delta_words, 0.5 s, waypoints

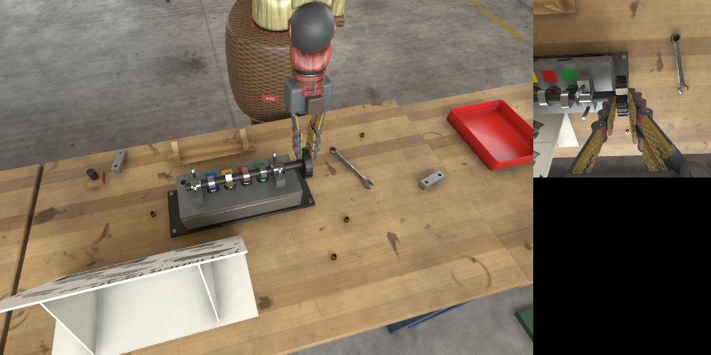R 89 559 480, 4 98 -18, 97 0 25, 19. Base. Camera 705, -1 82 58, 100 1 0

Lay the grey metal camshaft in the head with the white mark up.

R right 4 up 1 near 13 tipaway 16 tipleft 4 close 9
